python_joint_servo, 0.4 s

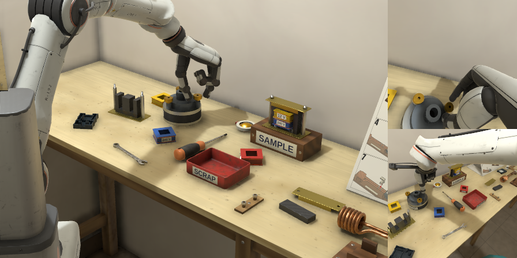R joints 30 28 83 -47 52 47, 643 -422 89, 2 1 -100, 31 -95 0, 18, tips 22 39 177, 22 94 178, 9 61 105, -14 57 94, -30 55 84. Torso joints 371. Base. Camera -1066 -263 799, 90 -8 -43, -8 -100 1
arm.servo_j([0.532, 0.482, 1.446, -0.822, 0.903, 0.827])
arm.gripper.move(0.018)
arm.move_thumb(0.022, 0.039, 0.177)
arm.move_index(0.022, 0.094, 0.178)
arm.move_middle(0.009, 0.061, 0.105)
arm.move_ring(-0.014, 0.057, 0.094)
arm.move_little(-0.030, 0.055, 0.084)
torso.move(0.371)
base.move(0.000, 0.000, 0.000)

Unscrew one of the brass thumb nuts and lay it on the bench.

arm.servo_j([0.515, 0.508, 1.410, -0.878, 0.983, 0.881])
arm.gripper.move(0.017)
arm.move_index(0.022, 0.093, 0.178)
arm.move_middle(0.009, 0.062, 0.106)
